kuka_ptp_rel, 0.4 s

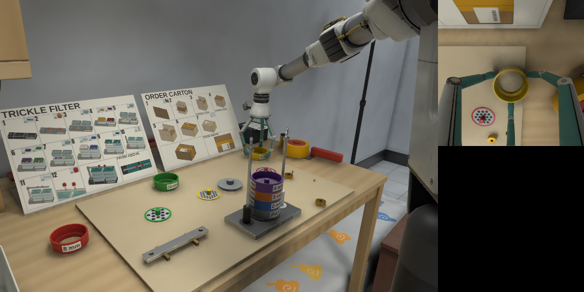R joints 38 78 -70 33 -68 65 -77, 332 -810 856, 0 1 -100, -90 -43 0, 83, tips 0 -48 200, 42 24 200, -42 24 199. Torso joints 484. Base. Camera 209 391 1301, 22 -92 -33, -97 -24 2

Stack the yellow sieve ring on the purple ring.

PTP_REL {A1 0.01, A2 -0.06, A3 0.02, A4 -0.11, A5 0.00, A6 0.03, A7 -0.06}
GRIP(60.3)
SET_thumb({thumb_x 0.0, thumb_y 20.8, thumb_z -3.1})
SET_index({index_x -26.0, index_y -15.8, index_z -5.1})
SET_middle({middle_x 26.3, middle_y -15.4, middle_z -5.0})
